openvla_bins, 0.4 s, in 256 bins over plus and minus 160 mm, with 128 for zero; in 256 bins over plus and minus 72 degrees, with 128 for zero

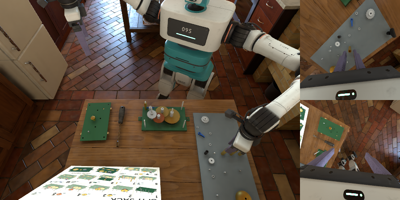R -288 -258 735, 3 56 83, -30 -79 54, 128. L 346 203 697, 3 56 83, 58 -68 44, 28. Base. Camera 812, -3 -56 -83

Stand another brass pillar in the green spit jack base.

128 128 128 128 128 128 255 128 141 148 128 128 128 56 128 128 128
